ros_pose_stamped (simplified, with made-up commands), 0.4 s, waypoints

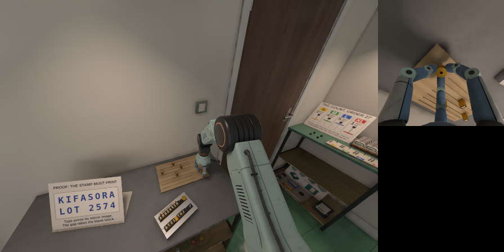R 537 -101 48, -1 0 -100, -27 96 0, 19, tips 0 -17 146, 15 9 146, -15 9 146. Base. Camera 54 178 726, 80 -31 -52, -36 -93 0
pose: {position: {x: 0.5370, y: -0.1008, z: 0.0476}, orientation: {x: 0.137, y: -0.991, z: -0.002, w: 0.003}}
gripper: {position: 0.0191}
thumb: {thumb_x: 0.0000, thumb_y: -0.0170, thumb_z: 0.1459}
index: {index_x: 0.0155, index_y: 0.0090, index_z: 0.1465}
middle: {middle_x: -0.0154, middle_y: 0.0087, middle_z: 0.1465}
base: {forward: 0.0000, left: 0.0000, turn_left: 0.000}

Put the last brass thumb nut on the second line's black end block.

pose: {position: {x: 0.4204, y: 0.0053, z: 0.0620}, orientation: {x: 0.323, y: -0.946, z: -0.002, w: 0.003}}
gripper: {position: 0.0045}
thumb: {thumb_x: 0.0000, thumb_y: -0.0071, thumb_z: 0.1412}
index: {index_x: 0.0012, index_y: 0.0012, index_z: 0.1384}
middle: {middle_x: -0.0011, middle_y: 0.0012, middle_z: 0.1391}
base: {forward: -0.0001, left: 0.0000, turn_left: 0.000}
